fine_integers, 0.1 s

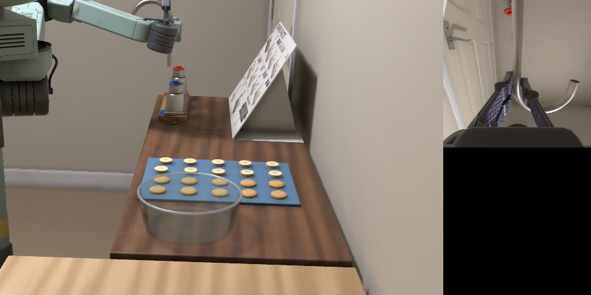R 754 211 263, 61 79 -2, -79 61 -2, 15. Base. Camera -300 -1388 558, 59 74 -33, 79 -61 5
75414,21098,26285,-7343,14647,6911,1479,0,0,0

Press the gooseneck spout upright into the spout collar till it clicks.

75697,21321,22685,-7308,14414,7177,600,-3,0,2
